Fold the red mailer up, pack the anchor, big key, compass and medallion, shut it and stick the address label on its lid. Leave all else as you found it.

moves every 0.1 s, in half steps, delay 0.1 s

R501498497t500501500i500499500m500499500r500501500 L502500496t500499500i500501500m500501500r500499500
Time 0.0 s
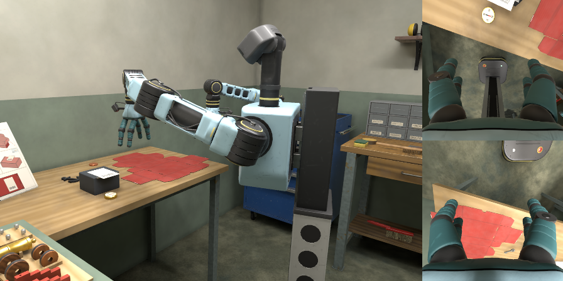C513 R500580600500600500468500405112t519434631i519566631m481566631r481434631e570542624 L429571536500600500532500595112t519566631i519434631m481434631r481566631e461527467

Rt500512500i500488500m500488500r500512500 L485510474506500508500t500488500i500512500m500512500r500488500
L458530436516500520500
Rt500511500i500489500m500489500r500511500 L435546402524502532500t500489500i500511500m500511500r500489500
Rt500506500i500494500m500494500r500506500 L423558378531502537500t500489500i500511500m500511500r500489500
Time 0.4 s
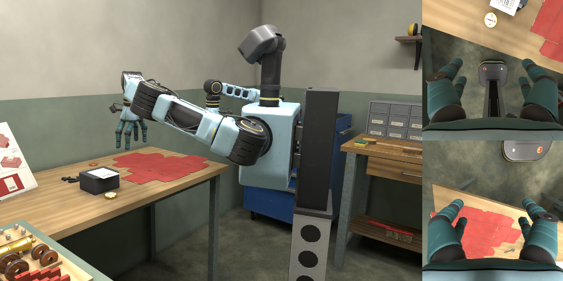C513 R500580600500600500468500405094t519445631i519556632m481556632r481444632e570542624 L425573532494600504532498595095t519555631i519444631m481444631r481556631e459527462

Rt500508500i500488501m500488501r500512501 L420560373532502539500t500489500i500511500m500511500r500489500
Rt500504500i500497500m500497500r500503500 L421562375532502539500t500489500i500511500m500511500r500489500
Ri500498499m500498499r500502499 L420562378532502539500t500498500i500504500m500504500r500496500
Rt500510500i500485500m500485500r500515500 L420562378530502540500t500488499i500519499m500519499r500480499
